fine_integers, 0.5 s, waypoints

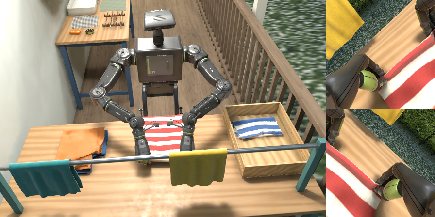R 629 -102 850, 6 5 -100, 98 17 6, 0, tips 16 36 124, 22 52 126, 1 50 125, -13 47 122, -28 49 109. L 625 91 850, 4 -5 -100, -98 17 -5, 0, tips 16 -37 124, 21 -53 126, 2 -50 126, -13 -47 122, -27 -49 110. Base. Camera 1643 -37 2119, -75 2 -66, 6 100 -3
62852,-10194,84956,20086,23979,1147,2,1621,3623,12429,2248,5240,12633,149,5009,12537,-1272,4718,12181,-2809,4868,10940,62528,9145,85021,-20193,24036,-1022,0,1558,-3709,12444,2142,-5263,12633,216,-5040,12589,-1255,-4745,12210,-2717,-4924,10960,0,0,0

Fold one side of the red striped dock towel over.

58639,-10086,89013,19130,22865,2704,0,2024,7458,10388,1783,2696,11381,451,3868,11908,-1271,4791,12181,-2800,4863,10940,58400,9475,89194,-19217,22974,-2644,0,2053,-7652,10334,1848,-2758,11415,517,-3733,11884,-1251,-4766,12203,-2709,-4920,10960,-36,-3,-1
